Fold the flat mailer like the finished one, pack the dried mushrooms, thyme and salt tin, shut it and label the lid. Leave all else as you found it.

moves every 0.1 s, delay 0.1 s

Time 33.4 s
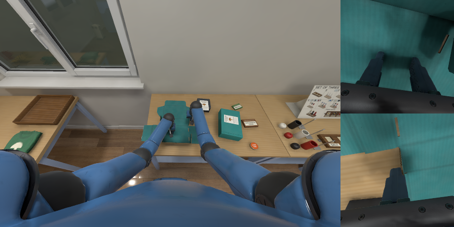C555 R540709381500599515400500503000e549641294 L498723356500600501400500500050e466644286 E500555

R476521502
R482526502
R488523501
R495511501
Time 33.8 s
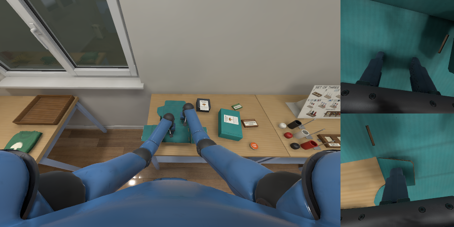C555 R531719381501599514400500503000e545639298 L498723356500600501400500500050e466644286 E500555

R500493501
R503474501
R506464501
R509461501
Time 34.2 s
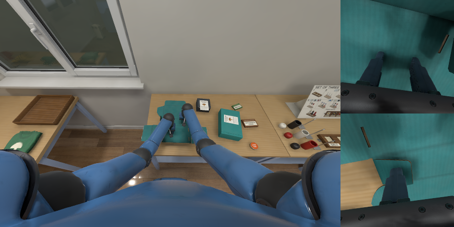C555 R531712381500599515400500503000e546641295 L498723356500600501400500500050e466644286 E500555

R510468502499492499540
R508482503498479498540
R507492504498469497540
R506494505498466496540
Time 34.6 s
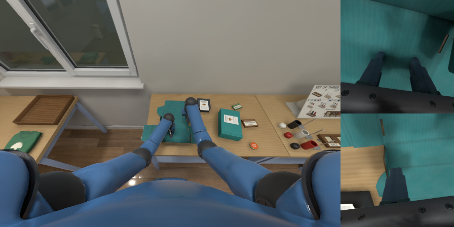C555 R534701382499599513402502482002e548641295 L498723356500600501400500500050e466644286 E500555

R506495504498466496540
R507497503499466496540
R508500503499466497540
R508502503498466497540
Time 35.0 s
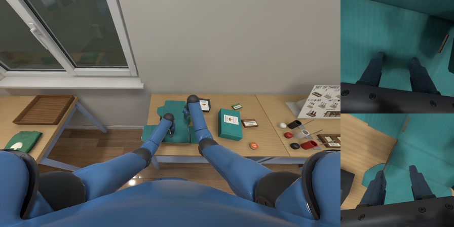C555 R537699383499599511424507435059e549639297 L498723356500600501400500500050e466644286 E500555

R508505502498466496527
R507507501499466496500
R507507500499466496500
R507507500498467496500
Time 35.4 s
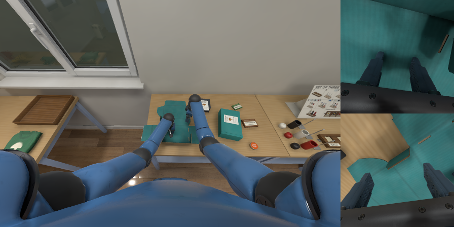C555 R541701383499600509467508406094e550639299 L498723356500600501400500500050e466644286 E500555

R505506501499474497500
R503503501500488499500
R501501501
hold
